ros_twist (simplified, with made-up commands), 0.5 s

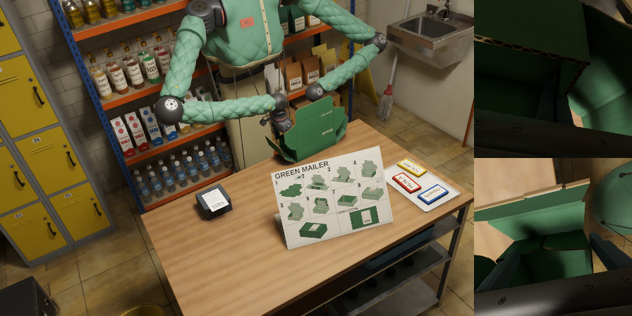R 506 -94 872, 12 1 -99, -99 -5 -12, 108. L 542 136 839, 52 2 -85, -4 100 0, 2. Base. Camera 1905 -827 2058, -74 26 -62, 43 89 -15

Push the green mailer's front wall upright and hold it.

right_twist: {linear: {x: 0.001, y: 0.000, z: -0.001}, angular: {x: 0.00, y: 0.00, z: 0.00}}
right_gripper: {position: 0.108}
left_twist: {linear: {x: 0.001, y: 0.001, z: 0.001}, angular: {x: -0.01, y: 0.00, z: 0.00}}
left_gripper: {position: 0.014}
cmd_vel: {linear: {x: 0.000, y: 0.000}, angular: {z: 0.000}}
